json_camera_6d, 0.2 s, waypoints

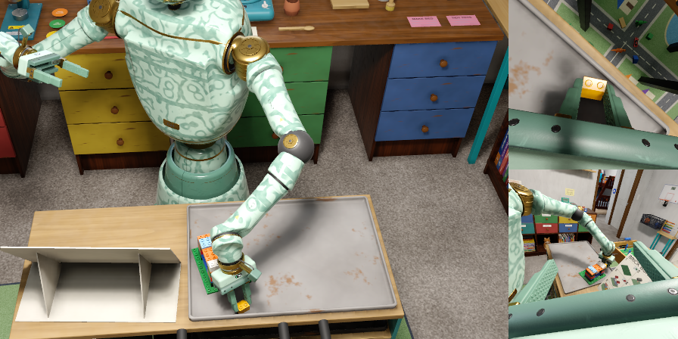R -471 -237 1648, 91 38 -19, -32 33 -89, 110. L -35 354 1703, 17 86 48, -83 38 -40, 30. Base. Camera 1490, 2 -70 -71
{"right": {"position": [-0.471, -0.237, 1.648], "rotation": [0.273, -0.866, -0.419, -0.322, 0.328, -0.888], "gripper": 0.110}, "left": {"position": [-0.035, 0.354, 1.703], "rotation": [0.525, 0.335, -0.782, -0.834, 0.384, -0.395], "gripper": 0.030}, "base": [0.000, 0.000, 0.000]}

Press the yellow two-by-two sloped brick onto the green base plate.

{"right": {"position": [-0.471, -0.237, 1.648], "rotation": [0.272, -0.866, -0.419, -0.322, 0.328, -0.888], "gripper": 0.110}, "left": {"position": [-0.034, 0.348, 1.695], "rotation": [0.515, 0.338, -0.788, -0.841, 0.376, -0.388], "gripper": 0.000}, "base": [0.000, 0.000, 0.000]}
